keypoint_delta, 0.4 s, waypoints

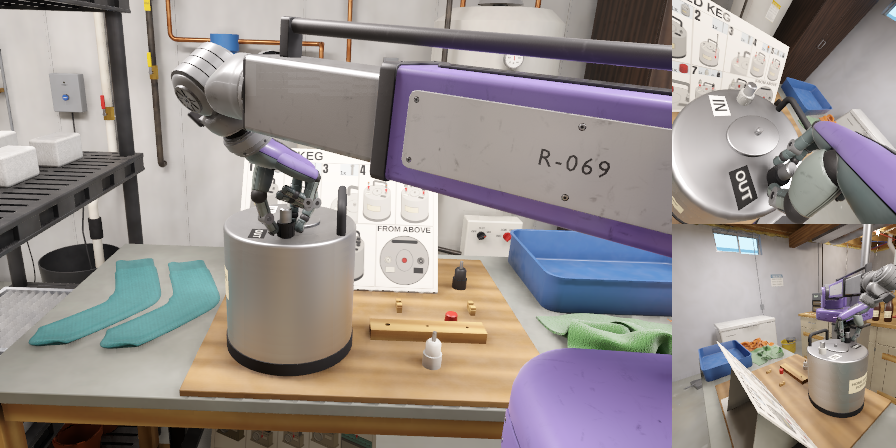R -64 242 706, 0 100 -1, 83 0 55, 21, tips 16 28 121, 25 64 123, 6 65 122, -8 28 66, -17 31 56. Base. Camera 490, 1 32 95, 100 -3 0

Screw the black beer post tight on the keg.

R500500499531499476468500525t499497500i499506499m500503500r500502505l500501505 B500500500
